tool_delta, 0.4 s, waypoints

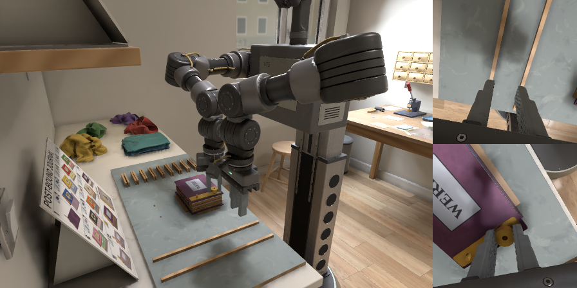R -13 472 808, 0 100 0, 100 0 8, 22. L 52 418 615, 0 100 0, -47 0 88, 29. Base. Camera 1371, 0 36 93, 100 1 0

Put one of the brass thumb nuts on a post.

R500500502500500577478 L500501500501501500500 B500500499
